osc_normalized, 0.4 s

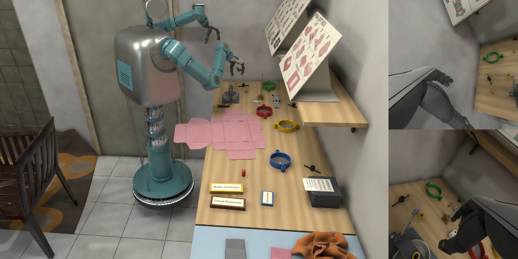R 563 -207 189, 7 4 -100, 83 -55 4, 31, tips 15 14 125, 15 76 125, 6 43 75. L 552 37 370, 0 0 -100, -100 0 0, 96, tips 15 12 123, 21 -106 124, 4 -106 125. Base. Camera -853 -1611 988, 50 69 -53, 79 -61 -5

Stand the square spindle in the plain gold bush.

[0.185, -0.310, 0.343, 0.116, -0.074, -0.091, 0.57, -0.001, 0.020, -0.002, 0.003, -0.039, -0.003, 0.001, -0.002, -0.015, 0.000, 0.000, 0.000, 0.000, 0.000, 0.000, -1.00, 0.000, 0.000, 0.000, 0.000, 0.000, 0.000, 0.000, 0.000, 0.000, 0.000, 0.000, 0.000]
